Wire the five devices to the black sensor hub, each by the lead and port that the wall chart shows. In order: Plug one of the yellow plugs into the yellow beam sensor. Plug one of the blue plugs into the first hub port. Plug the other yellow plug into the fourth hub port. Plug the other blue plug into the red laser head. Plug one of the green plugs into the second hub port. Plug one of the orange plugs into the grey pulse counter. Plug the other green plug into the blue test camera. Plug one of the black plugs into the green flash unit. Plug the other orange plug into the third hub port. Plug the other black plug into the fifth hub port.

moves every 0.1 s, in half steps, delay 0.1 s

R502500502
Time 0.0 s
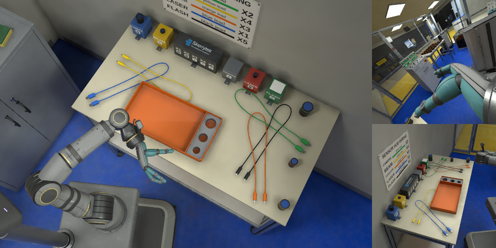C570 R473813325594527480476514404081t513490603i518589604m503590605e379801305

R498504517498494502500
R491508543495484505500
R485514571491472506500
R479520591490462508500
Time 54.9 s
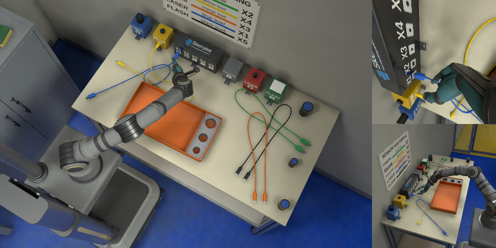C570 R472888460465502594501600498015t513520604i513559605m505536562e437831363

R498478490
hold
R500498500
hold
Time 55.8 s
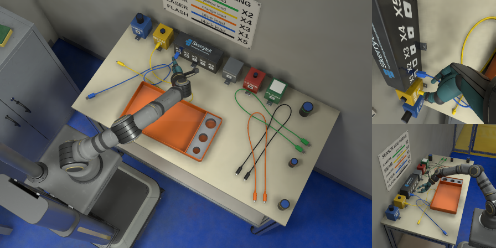C570 R473888460474501597501600499015t513520604i513559605m505536562e436827361

R513546522500542500500
R513544520500540500500
R507536521500530500500
R503526522500520500500
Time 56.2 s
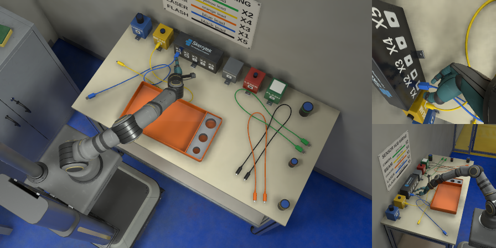C570 R476895463494501600500600499015t513520604i513559605m505536562e436828361

R497518525
R494510528
R490506529
R488504527
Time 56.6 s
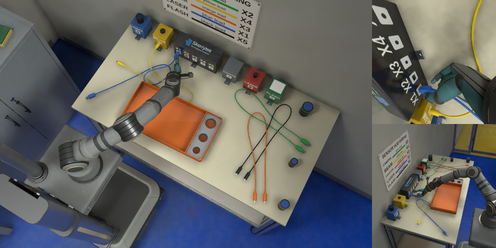C570 R476898468500501600500600499015t513520604i513559605m505536562e437830364

R490502521
hold
hold
hold
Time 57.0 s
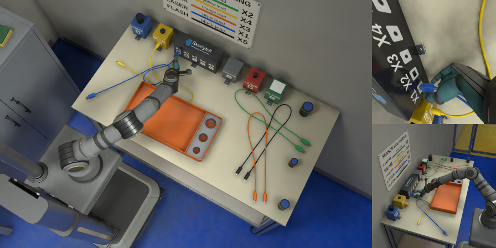C570 R474898471500501600500600499015t513520604i513559605m505536562e436831367

Rt500503500i500498500
Rt500505500i500496500
hold
Rt500504500i500496500
Rt500504500i500496500
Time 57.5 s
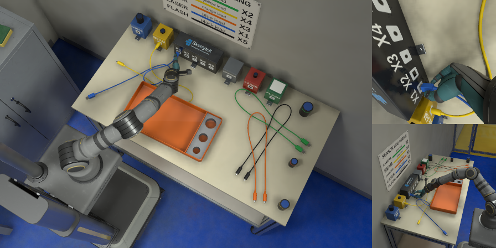C570 R474898471500501600500600499009t513524604i513556605m505536562e436831367

Rt499504500i500496500
Rt500504500i501496500
Rt500499500i501496500
Rt501507498i501494498
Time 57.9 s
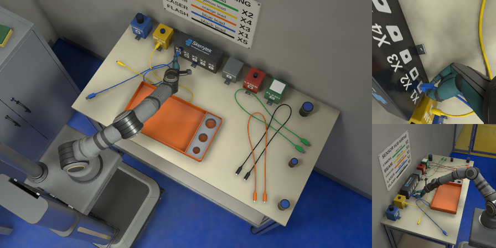C570 R474898471500501600500600499005t513527605i513552605m505536562e436831367

Rt502520492i503481492m500500498
Rt504532484i506471484m500500497
Rt505534481i507469481
Ri507469481m500500497
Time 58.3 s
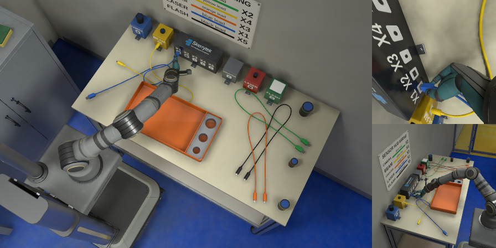C570 R474898471500501600500600499002t513529604i513550605m505537560e436831367

hold
Rt504533482m500500497
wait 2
R504498507m500500497
R505496515
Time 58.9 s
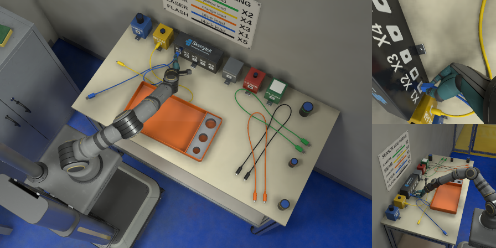C570 R474898471500501600500600499001t512529604i513550605m506537556e436831367

hold
Rm500501498
R503496514
hold
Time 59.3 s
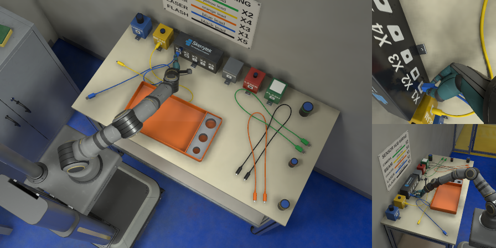C570 R474898471500501600500600499002t511530604i513550605m506537553e436831368

hold
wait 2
R503496514
R503494516
R504494518
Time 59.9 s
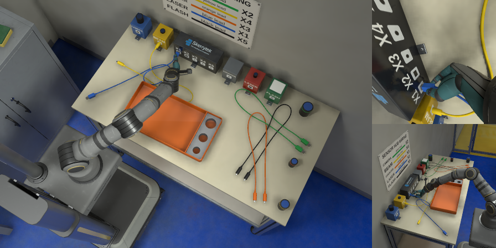C570 R474898472500501600500600499002t511530604i513550605m506538553e436831368

R506494519
R507494521
R507494521
hold
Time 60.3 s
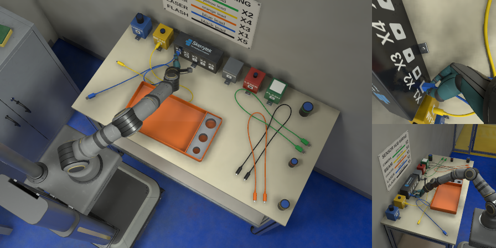C570 R475898473500501600500600499002t511530604i513551605m506538553e436831369

hold
hold
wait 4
R499496504t506534481i507467480
R497498497
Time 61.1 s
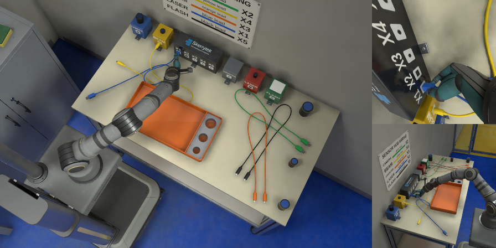C570 R475898473500501600500600499002t511530603i513551605m506538553e436832369

R497498495
Rt504527487i505473486
Rt501510497i502490497
Rt499500500i499500500
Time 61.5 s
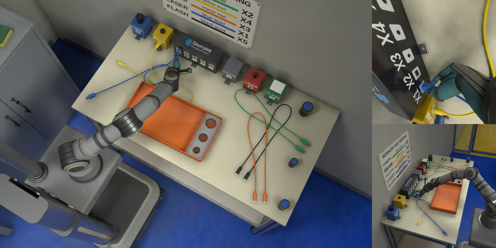C570 R475898472501501600500600499002t512530604i514551605m506538553e436831368

Rt499499500i499501500
Rt499499499i499501499
Rt499498499i500501499
Rt500493500i500505500m500500501
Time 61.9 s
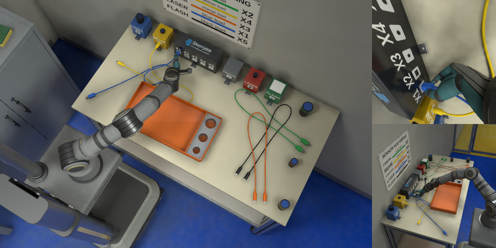C570 R475897472500501600500600499006t512528604i513554605m506538553e436831368

Rt500493500i500507500m500500503
Rt501494501m500498506
Ri500501500m500499506
R501498496m500499506
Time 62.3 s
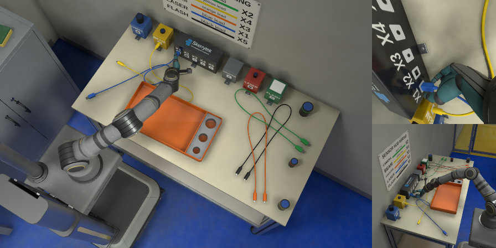C570 R474897472500501600500600499015t512520604i513560605m506536558e436831368

R508494480
R514484462
R514462452
R506440452
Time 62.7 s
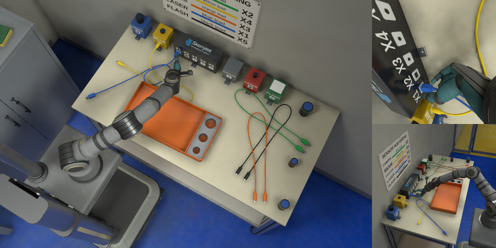C570 R476895467501501600500600499015t512520604i513559605m506536562e436828364

R499432459
R497436468e479456468
R498458480
R498478492
